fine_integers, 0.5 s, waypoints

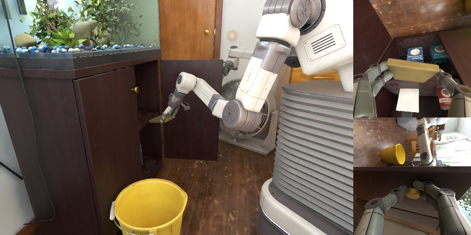R 745 23 650, -35 89 -30, -11 28 95, 15, tips 0 -18 145, 12 10 142, -12 18 147. L 694 397 468, 44 23 -87, -53 85 -5, 90, tips 0 56 145, 12 -54 146, -12 -49 147. Camera -270 887 852, 82 -47 -34, -50 -87 -1
74515,2263,64978,4456,-23322,-17065,1508,0,-1821,14455,1151,973,14232,-1151,1820,14695,69413,39659,46799,-7335,25241,1332,9036,0,5584,14535,1151,-5440,14648,-1151,-4883,14708

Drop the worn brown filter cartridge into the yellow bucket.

74674,2420,64999,4257,-23423,-17163,32,0,375,13359,1151,1578,14732,-1152,-576,13309,59749,44674,44467,-6951,26401,990,7591,0,2926,14376,1151,-2969,14551,-1151,-2980,14521
